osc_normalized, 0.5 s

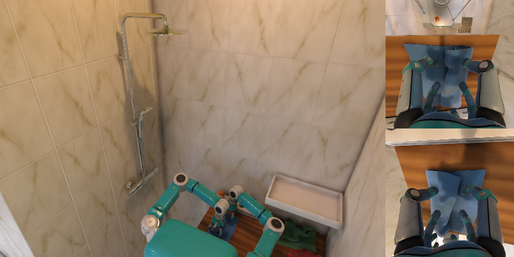R 489 -24 72, 0 19 -98, -71 -69 -13, 59, tips 0 -37 123, 37 0 123, 0 36 123, -36 0 123. L 340 -6 71, 1 11 -99, -70 71 7, 59, tips 0 36 123, 36 0 123, 0 -36 123, -37 0 123. Base. Camera -615 -357 1357, 77 42 -49, 47 -88 0

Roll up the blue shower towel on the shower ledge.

[0.021, 0.064, 0.026, -0.451, -0.006, -0.002, 0.07, 0.000, 0.000, 0.000, 0.000, 0.000, 0.000, 0.000, 0.000, 0.000, 0.000, 0.000, 0.000, 0.008, 0.053, 0.034, -0.376, 0.008, -0.001, 0.06, 0.000, 0.000, 0.000, 0.000, 0.000, 0.000, 0.000, 0.000, 0.000, 0.000, 0.000, 0.000, 0.000, 0.000, 0.000]
